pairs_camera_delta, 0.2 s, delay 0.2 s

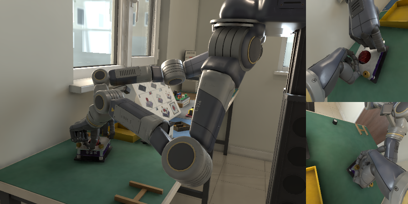R -171 136 964, -5 98 21, 29 21 -93, 7, tips 14 31 106, 22 63 108, 6 44 71, -10 40 63, -21 39 57. L -226 160 870, -14 95 27, 72 29 -63, 0, tips 18 -40 103, 21 -50 105, 7 -45 63, -10 -43 56, -22 -42 51. Base. Camera 386, 5 -98 -21

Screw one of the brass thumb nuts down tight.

R: position x=-1 y=+1 z=+0 rotation rx=+0.0 ry=+0.0 rz=-0.1 grip=-7 thumb thumb_x=-2 thumb_y=+10 thumb_z=-1 index index_x=+2 index_y=-11 index_z=-2 middle middle_x=+0 middle_y=+0 middle_z=+0 ring ring_x=+0 ring_y=+0 ring_z=+0 little little_x=+0 little_y=+0 little_z=+0 | L: position x=+1 y=+12 z=+2 rotation rx=-0.6 ry=+0.3 rz=-0.6 thumb thumb_x=+1 thumb_y=-5 thumb_z=-1 index index_x=+0 index_y=+5 index_z=-2 middle middle_x=+0 middle_y=+0 middle_z=+1 ring ring_x=+0 ring_y=+0 ring_z=+0 little little_x=+0 little_y=+0 little_z=+0 | base forward=+0 left=+0 turn_left=+0.0
